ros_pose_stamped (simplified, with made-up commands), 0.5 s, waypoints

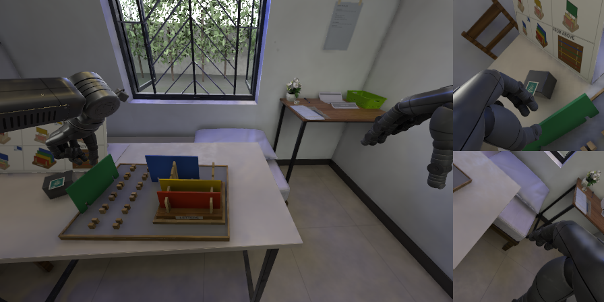R 426 -334 277, 0 0 -100, 100 0 0, 96, tips 15 -12 123, 21 106 124, 4 106 125, -13 107 122, -28 104 102. L 658 315 139, 2 6 -100, -28 -96 -6, 17, tips 15 -31 125, 23 -63 125, 7 -63 125, -10 -41 66, -22 -39 60. Base. Camera 224 -13 433, 83 -12 -54, -12 -99 3
right_pose: {position: {x: 0.4256, y: -0.3344, z: 0.2767}, orientation: {x: -0.707, y: -0.707, z: 0.000, w: 0.001}}
right_gripper: {position: 0.0960}
right_thumb: {thumb_x: 0.0149, thumb_y: -0.0120, thumb_z: 0.1231}
right_index: {index_x: 0.0211, index_y: 0.1056, index_z: 0.1242}
right_middle: {middle_x: 0.0039, middle_y: 0.1063, middle_z: 0.1253}
right_ring: {ring_x: -0.0125, ring_y: 0.1067, ring_z: 0.1216}
right_little: {little_x: -0.0282, little_y: 0.1043, little_z: 0.1022}
left_pose: {position: {x: 0.6579, y: 0.3150, z: 0.1388}, orientation: {x: -0.990, y: 0.140, z: -0.003, w: 0.031}}
left_gripper: {position: 0.0175}
left_thumb: {thumb_x: 0.0147, thumb_y: -0.0305, thumb_z: 0.1246}
left_index: {index_x: 0.0234, index_y: -0.0627, index_z: 0.1252}
left_middle: {middle_x: 0.0065, middle_y: -0.0633, middle_z: 0.1250}
left_ring: {ring_x: -0.0103, ring_y: -0.0406, ring_z: 0.0662}
left_little: {little_x: -0.0216, little_y: -0.0387, little_z: 0.0595}
base: {forward: 0.0000, left: 0.0000, turn_left: 0.000}

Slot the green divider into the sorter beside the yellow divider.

right_pose: {position: {x: 0.4253, y: -0.3346, z: 0.2768}, orientation: {x: -0.708, y: -0.707, z: 0.001, w: 0.001}}
left_pose: {position: {x: 0.6584, y: 0.3161, z: 0.1232}, orientation: {x: -0.994, y: 0.108, z: -0.004, w: 0.032}}
left_gripper: {position: 0.0174}
left_thumb: {thumb_x: 0.0147, thumb_y: -0.0300, thumb_z: 0.1237}
left_index: {index_x: 0.0234, index_y: -0.0622, index_z: 0.1252}
left_middle: {middle_x: 0.0065, middle_y: -0.0629, middle_z: 0.1250}
left_ring: {ring_x: -0.0103, ring_y: -0.0408, ring_z: 0.0658}
left_little: {little_x: -0.0213, little_y: -0.0388, little_z: 0.0596}
base: {forward: 0.0000, left: -0.0002, turn_left: 0.000}
